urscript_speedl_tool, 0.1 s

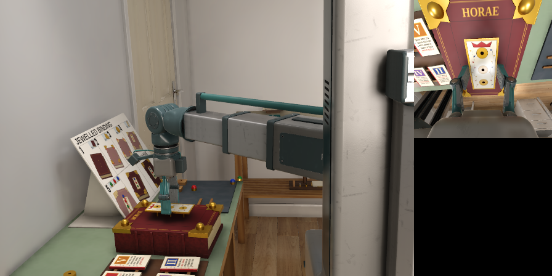R -118 412 1060, 0 100 0, 23 0 97, 55. Camera 510, -1 22 98, 100 5 0

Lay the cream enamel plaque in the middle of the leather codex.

speedl(in_tool([0.000, 0.000, 0.000, 0.00, 0.00, 0.00]), a=5)
rq_move(133)
